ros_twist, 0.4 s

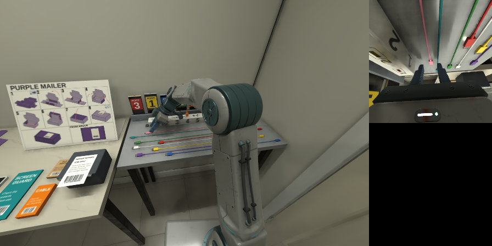R 523 305 38, -8 61 -79, -99 -13 0, 34. Head -2 38. Camera 10 147 464, 79 -3 -61, -3 -100 0

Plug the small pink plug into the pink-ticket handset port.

twist: {linear: {x: -0.010, y: 0.036, z: -0.024}, angular: {x: 0.02, y: 0.00, z: 0.06}}
gripper: {position: 0.020}
head: {pan: 0.00, tilt: 0.00}
